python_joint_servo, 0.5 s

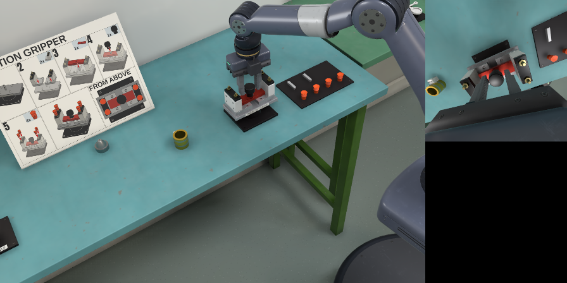R joints -19 50 54 0 76 -146, 605 190 101, 0 0 -100, -26 -96 0, 38. Torso joints 471. Base. Camera -203 880 1030, 57 -38 -73, -63 -77 -9
arm.servo_j([-0.333, 0.865, 0.950, 0.003, 1.329, -2.542])
arm.gripper.move(0.038)
torso.move(0.471)
base.move(0.000, 0.000, 0.000)

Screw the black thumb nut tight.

arm.servo_j([-0.333, 0.862, 0.955, 0.002, 1.322, -2.794])
